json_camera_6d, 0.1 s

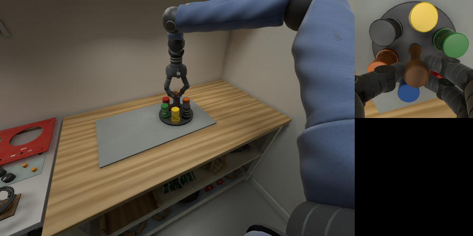R -5 -141 805, 0 77 64, -100 5 -6, 22, tips 0 -22 175, 15 22 177, -15 23 177. Base. Camera 1434, 0 -77 -64
{"arm": {"position": [-0.005, -0.141, 0.805], "rotation": [0.082, 0.636, -0.767, -0.997, 0.051, -0.064], "gripper": 0.022, "thumb": [0.000, -0.022, 0.175], "index": [0.015, 0.022, 0.177], "middle": [-0.015, 0.023, 0.177]}, "base": [0.000, 0.000, 0.000]}

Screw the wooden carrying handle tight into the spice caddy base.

{"arm": {"position": [-0.006, -0.140, 0.804], "rotation": [-0.314, 0.606, -0.731, -0.949, -0.202, 0.240], "gripper": 0.007, "thumb": [0.000, -0.001, 0.166], "index": [0.015, 0.005, 0.171], "middle": [-0.015, 0.005, 0.171]}, "base": [0.000, 0.000, 0.000]}
